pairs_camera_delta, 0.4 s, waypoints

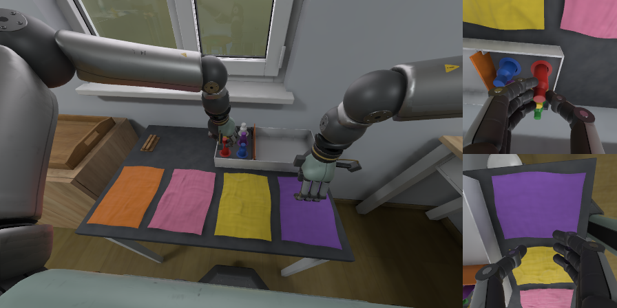R 219 98 488, 0 67 74, -9 74 -67, 43, tips 0 -31 145, 23 29 147, 0 30 147, -23 29 147. L -28 -57 641, 6 38 92, -100 -5 8, 16, tips 0 17 145, 23 -12 145, 0 -17 146, -23 -12 145. Base. Head 5 48. Camera 570, 0 -67 -75

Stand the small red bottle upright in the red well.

R: position x=+0 y=+0 z=+0 grip=+1 thumb thumb_x=+0 thumb_y=+0 thumb_z=+0 index index_x=+0 index_y=+0 index_z=+0 middle middle_x=+0 middle_y=+0 middle_z=+0 ring ring_x=+0 ring_y=+0 ring_z=+0 | L: position x=+0 y=+6 z=+7 grip=-15 thumb thumb_x=+0 thumb_y=-5 thumb_z=-2 index index_x=+0 index_y=-1 index_z=+0 middle middle_x=+0 middle_y=+8 middle_z=-3 ring ring_x=+0 ring_y=-1 ring_z=+0 | base forward=+0 left=+0 turn_left=+0.0
